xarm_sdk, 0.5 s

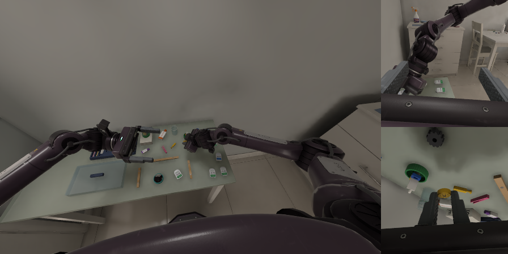R 530 -45 66, 52 39 -76, -80 54 -27, 19. L 398 84 272, -19 -98 -7, -98 19 -2, 110. Base. Head -9 50. Camera 131 -11 667, 64 -10 -77, -15 -99 0
right.set_servo_cartesian([529.9, -44.7, 65.7, -160.6, 36.3, -112.3])
right.set_gripper_position(149)
left.set_servo_cartesian([398.1, 84.1, 272.1, -165.3, -85.9, -115.5])
left.set_gripper_position(850)
base.move(0.0, 0.0, 0.0)
head.move(-8.7, 49.8)

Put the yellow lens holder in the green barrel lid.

right.set_servo_cartesian([533.6, -57.0, 76.3, -139.8, 13.4, -73.7])
right.set_gripper_position(0)
left.set_servo_cartesian([398.0, 84.2, 271.9, -165.8, -85.9, -115.0])
base.move(0.0, 0.1, 0.0)
